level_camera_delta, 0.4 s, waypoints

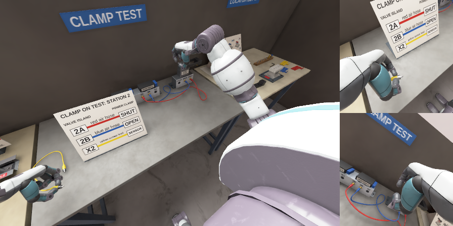R 50 366 696, -16 96 25, -51 -29 81, 11, tips 24 36 133, 26 81 135, 9 54 93. L -450 577 100, 36 92 -15, 27 -25 -93, 0, tips 25 -42 133, 27 -69 136, 8 -56 77. Base. Head -32 49. Camera 677, 0 76 65, 100 0 0

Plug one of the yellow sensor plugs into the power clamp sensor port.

R500500500500500500501t500500500i500501500m500500500 L500500500500500500499t501492496i501507496m500500501 B500498500
